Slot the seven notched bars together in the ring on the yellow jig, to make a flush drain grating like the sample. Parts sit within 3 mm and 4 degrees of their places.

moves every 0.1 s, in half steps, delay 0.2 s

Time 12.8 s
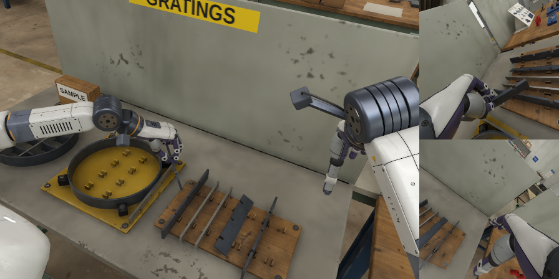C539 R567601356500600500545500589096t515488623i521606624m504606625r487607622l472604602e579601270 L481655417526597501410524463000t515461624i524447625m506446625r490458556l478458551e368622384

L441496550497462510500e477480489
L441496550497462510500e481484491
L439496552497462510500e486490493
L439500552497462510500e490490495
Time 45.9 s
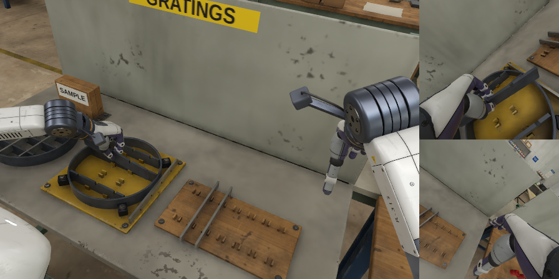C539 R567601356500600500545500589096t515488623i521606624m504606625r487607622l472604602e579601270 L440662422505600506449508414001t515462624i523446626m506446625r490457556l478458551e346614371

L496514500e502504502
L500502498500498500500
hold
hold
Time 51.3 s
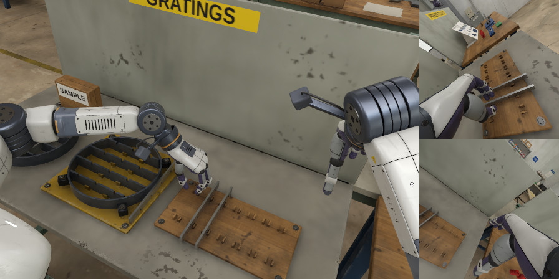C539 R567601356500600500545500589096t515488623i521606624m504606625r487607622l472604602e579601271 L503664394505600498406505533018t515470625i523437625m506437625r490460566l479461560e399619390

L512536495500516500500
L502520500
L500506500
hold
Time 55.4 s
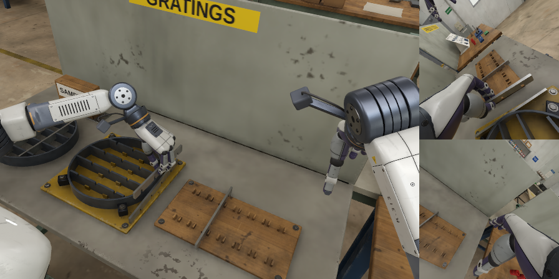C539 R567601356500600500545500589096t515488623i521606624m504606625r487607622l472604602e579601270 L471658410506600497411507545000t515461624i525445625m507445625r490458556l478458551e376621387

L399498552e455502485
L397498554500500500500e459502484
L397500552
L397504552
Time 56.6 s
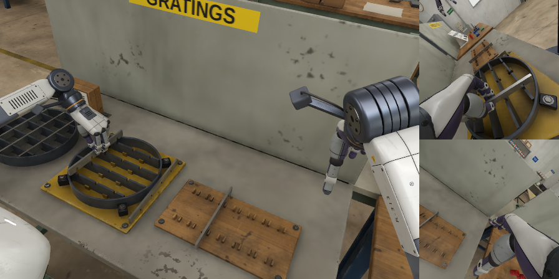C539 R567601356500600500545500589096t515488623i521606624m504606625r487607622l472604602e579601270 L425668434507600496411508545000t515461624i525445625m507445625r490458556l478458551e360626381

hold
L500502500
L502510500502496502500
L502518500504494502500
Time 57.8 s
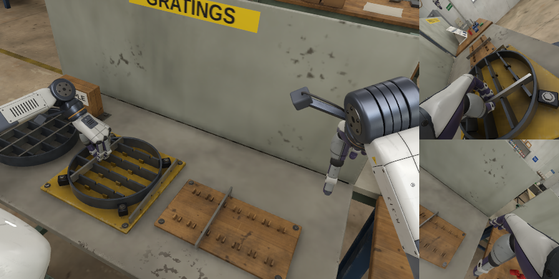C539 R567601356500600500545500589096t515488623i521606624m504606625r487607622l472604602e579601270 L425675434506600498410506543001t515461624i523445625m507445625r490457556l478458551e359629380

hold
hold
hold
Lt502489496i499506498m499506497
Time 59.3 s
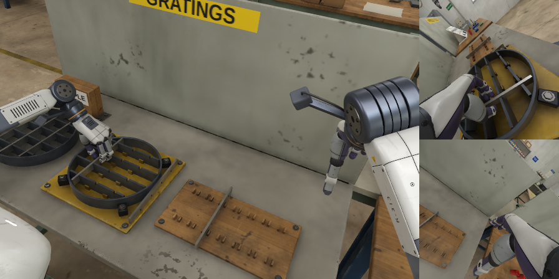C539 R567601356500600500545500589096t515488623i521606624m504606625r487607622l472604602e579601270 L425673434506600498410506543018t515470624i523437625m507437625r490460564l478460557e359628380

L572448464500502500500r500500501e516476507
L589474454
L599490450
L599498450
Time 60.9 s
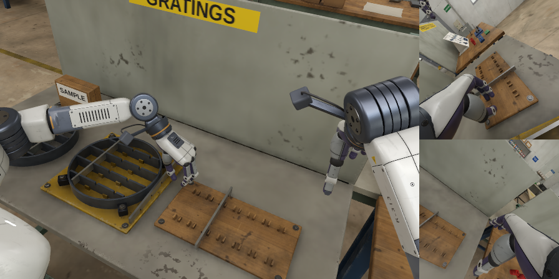C539 R567601356500600500545500589096t515488623i521606624m504606625r487607622l472604602e579601270 L496661398505600498410505544018t515470624i523437625m507437625r490460566l478461559e398619390

L582528457e570506492
L562542468
L535546482
L512538493
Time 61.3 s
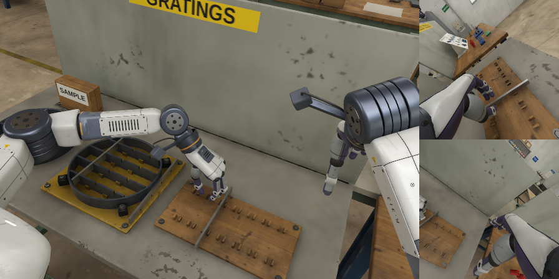C539 R567601356500600500545500589096t515488623i521606624m504606625r487607622l472604602e579601270 L514664389504600498411505545018t515470624i523437625m507437625r490460566l478461559e413621388

hold
L500506500
hold
hold
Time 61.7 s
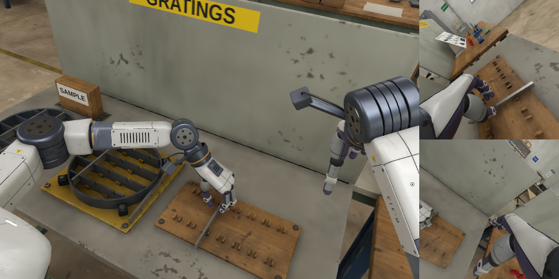C539 R567601356500600500545500589096t515488623i521606624m504606625r487607622l472604602e579601270 L517671387505600498411505545018t515470624i523437625m507437625r490460566l478461559e415623388

hold
hold
L500520500
L500540500
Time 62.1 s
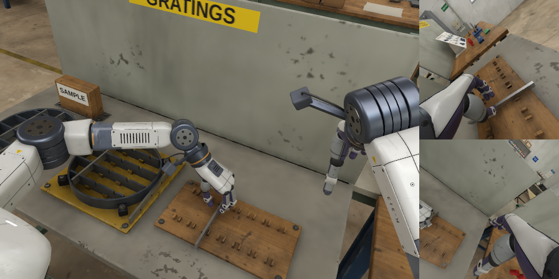C539 R567601356500600500545500589096t515488623i521606624m504606625r487607622l472604602e579601270 L517671387505600498411505545018t515470624i523437625m507437625r490460566l478461559e415623388

L500548502
L500540502t500495500i500505500m499505500
L500524500
L500512498t500495500i500505500m500505500
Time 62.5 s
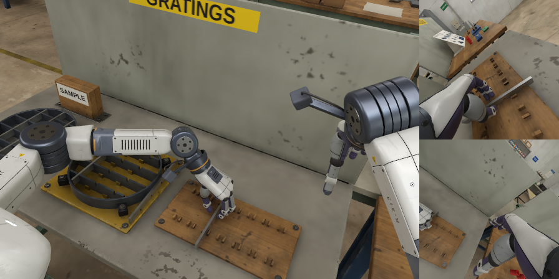C539 R567601356500600500545500589096t515488623i521606624m504606625r487607622l472604602e579601270 L517679388505600498411505545016t515469624i523438626m507438625r490460566l478461559e415628388

Lt500496500i500505500m500505500
Lt500496500i500505500m500505500
Lt500496500i500506500m500505500
Lt500499499i500502499m500501499
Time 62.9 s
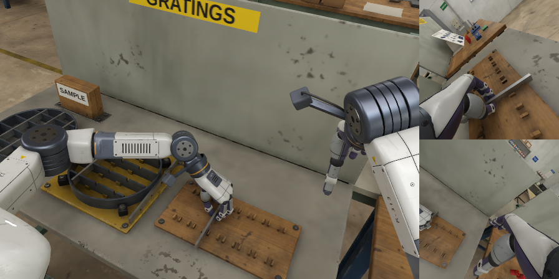C539 R567601356500600500545500589096t515488623i521606624m504606625r487607622l472604602e579601270 L517680387505600498411505545004t515463625i523444626m506444626r490460566l478461559e415629388

Lt501490496i499505497m500504497r500500499l501500499
Lt502482493i498508496m499507496r500500497l501500497
Lt502477491i498510496m499510495
Lt502479491r500500497l500500497
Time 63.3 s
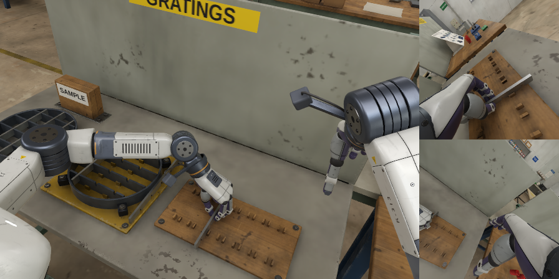C539 R567601356500600500545500589096t515488623i521606624m504606625r487607622l472604602e579601270 L517680387505600498411505545002t515462624i524446625m506445625r490460565l479461558e415629388

Li498511496r500500497
L500486500r500500497l500500498e498488500
L500466500r500500497l501499498e500474502
L498438502e498466502
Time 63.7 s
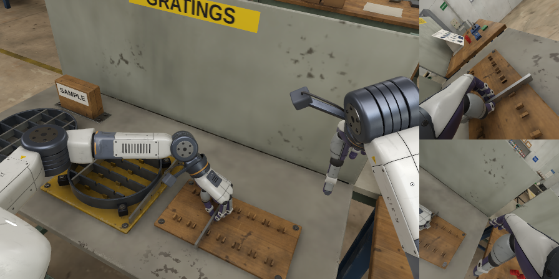C539 R567601356500600500545500589096t515488623i521606624m504606625r487607622l472604602e579601270 L517680387505600498411505545001t515461624i525446625m506445625r490460561l479461555e415628388

L494412502r500499497l500499498e496454500
L477406511
L444426527
L416450543r499499499l500499499
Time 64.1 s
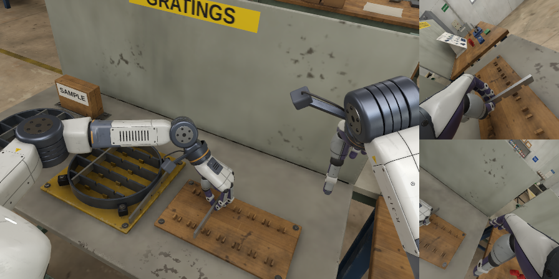C539 R567601356500600500545500589096t515488623i521606624m504606625r487607622l472604602e579601270 L515665388505600498411505545001t515461624i525446625m506445625r491459558l479459552e413620388

L401478550498500498500e414498507
L397492552e412504503
L397498552t503480492i496511495r500499499l500500499e416508499
L399498552e422508495
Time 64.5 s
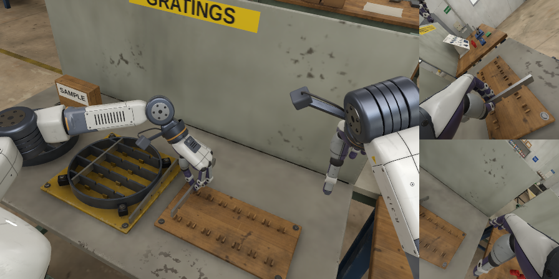C539 R567601356500600500545500589096t515488623i521606624m504606625r487607622l472604602e579601270 L497658398506600498411506545001t515461624i525446625m506445625r490458557l478458552e396619390

L397500552e423508491
L397500552e429508488
L395500552e433506486
L401508550500500500500e443510487
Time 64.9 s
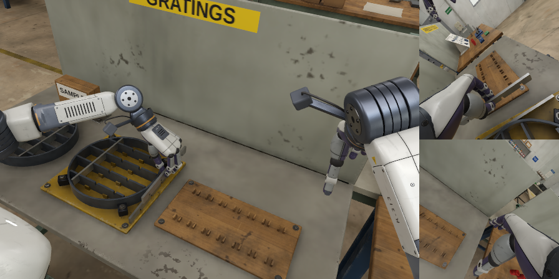C539 R567601356500600500545500589096t515488623i521606624m504606625r487607622l472604602e579601270 L476658408506600497411507545001t515461624i522446625m506446625r490458556l478458551e380621388

L411522546e451516487
L432536536500500498500e461516488
L459544521
L483534509
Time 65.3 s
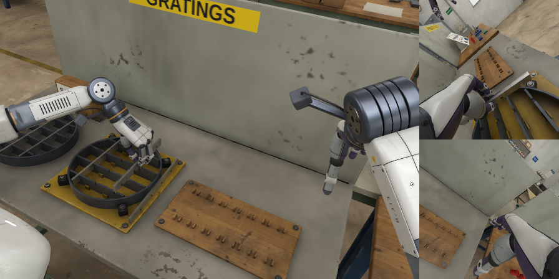C539 R567601356500600500545500589096t515488623i521606624m504606625r487607622l472604602e579602271 L457663417507600497411507545001t515461624i522446625m506446625r490458556l478458551e370624385

L496518502
L500502500500500502500
hold
hold
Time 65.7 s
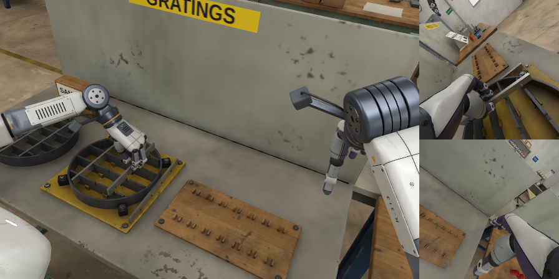C539 R567601356500600500545500589096t515488623i521606624m504606625r487607622l472604602e579601270 L455668419507600497411507545001t515461624i522446625m506446625r490458556l478458551e368626384

L502506498498504500500
L502514498498506500500
L502518498
L500518500500502500500
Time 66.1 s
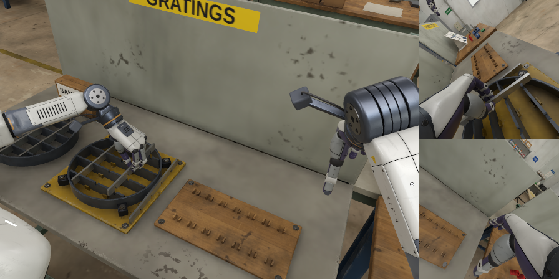C539 R567601356500600500545500589096t515488623i521606624m504606625r487607622l472604602e579601270 L455669418506600496412507547001t515461624i522446625m506446625r490458556l478458551e369626385

L500520500
L500520500
L500518500t502480491i499511495r500499499
L498516500
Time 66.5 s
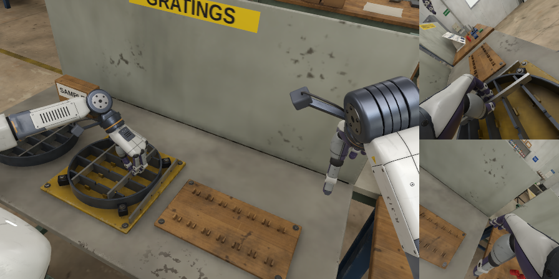C539 R567601356500600500545500589096t515488623i521606624m504606625r487607622l472604602e579601270 L456673418506600496412507548001t515461624i522446625m506446625r490458556l478458551e370628385

L498514500
L500512500
hold
hold
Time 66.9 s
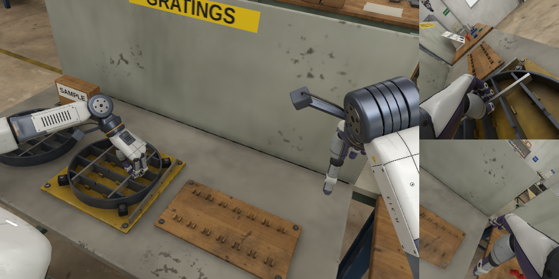C539 R567601356500600500545500589096t515488623i521606624m504606625r487607622l472604602e579601270 L455676418506600496412508548001t515461623i524446625m506446625r490457556l478458551e369630385

hold
Lt501485495i498508497m500507497
L500500500t500495498i499503499m500502499
Lt500501500i500499500m500499500
L500500500t500503500i500497500m500497500
Lt500504500i500495500m500495500
Lt500507500i500492500m500492500r500502504l500501504
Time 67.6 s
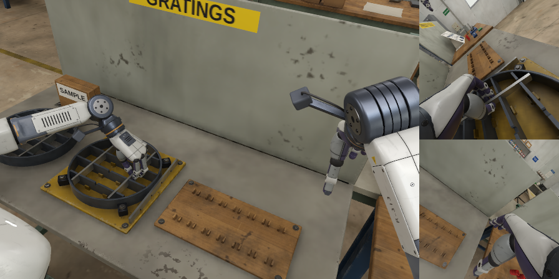C539 R567601356500600500545500589096t515488623i521606624m504606625r487607622l472604602e579601270 L455676418506600496412507548005t515464624i524444625m506444625r490457556l478458551e370630385

Lt500505500i500494500m500494500l500501503
L500498500t500501500i500499500m500498500r500502507l501502505
L500482500i500501500l500500503
L500462498r500500504l500500503
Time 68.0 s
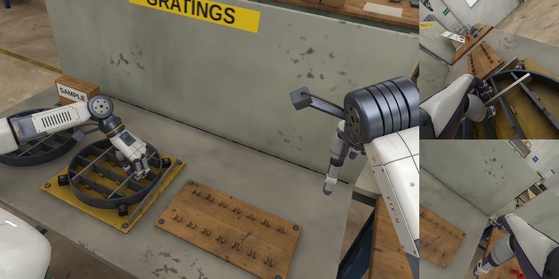C539 R567601356500600500545500589096t515488623i521606624m504606625r487607622l472604602e579601270 L455676418506600496412507548017t515469624i524437625m506437625r490459560l478460554e370630385

L503442486502498502500r500500502l500500502e494470500
L506430470502496504500r500500502e492462498
L513440443502496508500r500500502l501500501e484462493
L519460419504494508500l501500501
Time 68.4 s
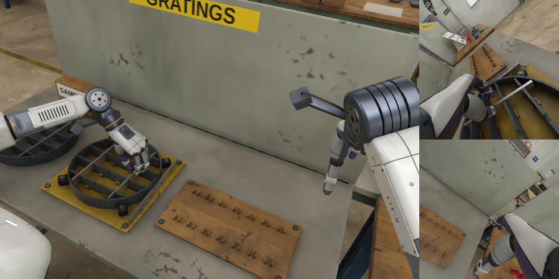C539 R567601356500600500545500589096t515488623i521606624m504606625r487607622l472604602e579601270 L456666416505600497412506546015t515468624i524438625m506438625r490460565l478460558e368625384

L524484402504494508500
L524498400504494508500l500501501
L521520411502494508500
L518538427502494506500
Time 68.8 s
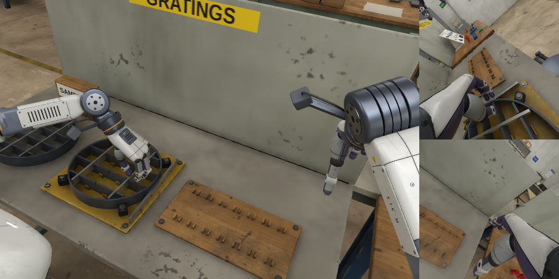C539 R567601356500600500545500589096t515488623i521606624m504606625r487607622l472604602e578601271 L460661398499600501410499543015t515468624i524438625m506438625r490460566l479461559e365621383

L511546453502496504500
L505542478
L502528494500500502500
hold
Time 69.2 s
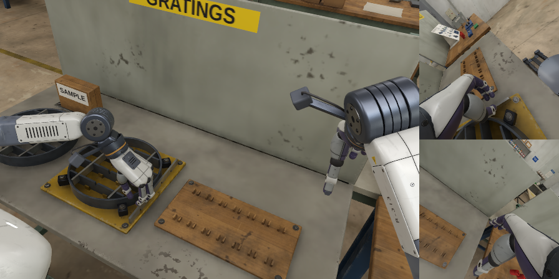C539 R567601356500600500545500589096t515488623i521606624m504606625r487607622l472604602e578601271 L463669387496600502409495540015t515468624i524438625m506438625r490460566l478461559e364622383

hold
hold
L500520500e500500500
L500540500
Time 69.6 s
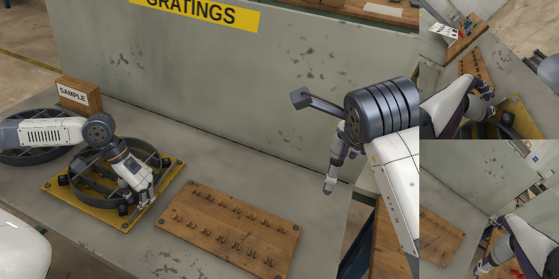C539 R567601356500600500545500589096t515488623i521606624m504606625r487607622l472604602e578601271 L463671387495600502409495540015t515468624i524438625m506438625r490460566l478461559e365623383

L500548500
L500540500t500497500i500504500m500504500
L500526500
Li500505500m500504500
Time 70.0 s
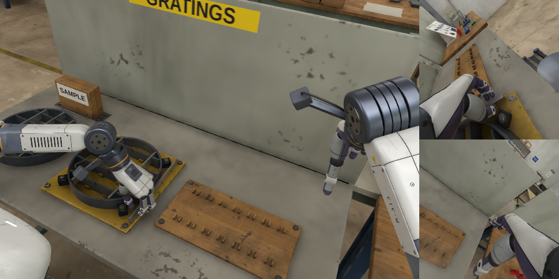C539 R567601356500600500545500589096t515488623i521606624m504606625r487607622l472604602e579601270 L463679387495600502409495540013t515467624i524439625m506439625r490460566l478461559e365625383

Lt500498501i500505500m500504500
Lt500498501i500505500m500504500
L500502500t500497500i500505500m500505500
Lt500495500i499500500m500505500
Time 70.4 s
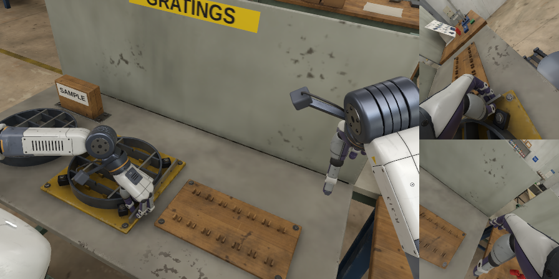C539 R567601356500600500545500589096t515488623i521606624m504606625r487607622l472604602e579601270 L463680387495600502409495540005t515465625i524445626m506444625r490460566l478461559e365626383

Lt500495499i499503499m500501499
Lt501487495i498506497m500504497r500500498l500499499
Lt502479491i498511496m499508495r500500497l501500497
L500500500t503477490i497512495m499510495r500500497l501499497
Lt502478491r500500497
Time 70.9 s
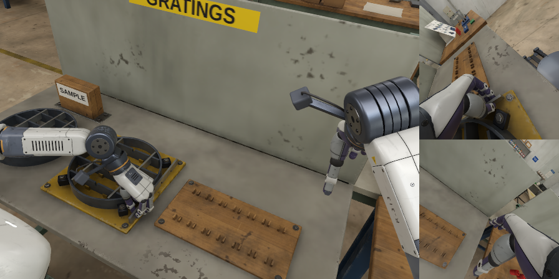C539 R567601356500600500545500589096t515488623i521606624m504606625r487607622l472604602e579601271 L463680387495600502409495540002t515463624i523446625m507446625r490459565l478461559e365626383

L504498496500496500500r500500497l501500498
L511498487500492500500r500500497l500500498
L519496479500488500500r500500497l500500498
L523496475500484500500
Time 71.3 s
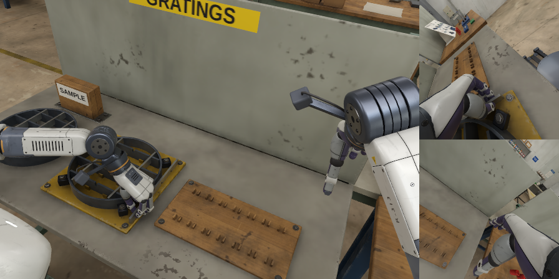C539 R567601356500600500545500589096t515488623i521606624m504606625r487607622l472604602e579601271 L463680387495600502408495539001t515462624i523446625m506446625r490460561l479460555e365626383

L525498476500484500500r500499497l500499498
L524498474500484498500
L524498474500484498500
L523498475500484500500r499499499l500499499e514484505
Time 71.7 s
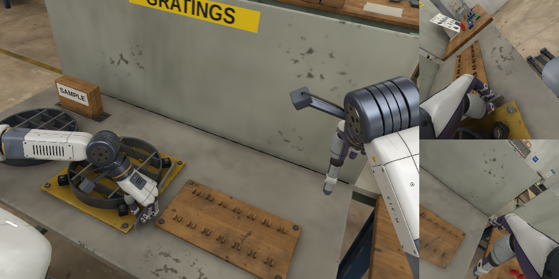C539 R567601356500600500545500589096t515488623i521606624m504606625r487607622l472604602e579601271 L468680382495600501404494529001t515462624i523446625m506446625r490459558l479459553e367625384

L523500475500486500500
L525498476500484500500
L523500477500484500500r500499499l500500499
L521500479500486500500
